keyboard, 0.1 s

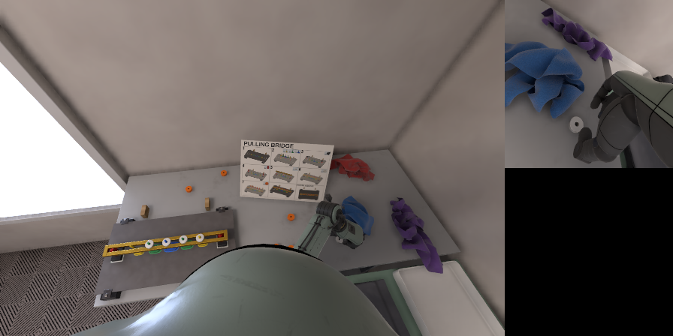R 391 904 305, 0 100 0, 97 0 -26, 25, tips 22 26 129, 22 88 130, 8 52 89, -13 48 80. Base. Head 10 53. Camera 948, 0 80 61, 100 0 0

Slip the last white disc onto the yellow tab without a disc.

> f4 w1
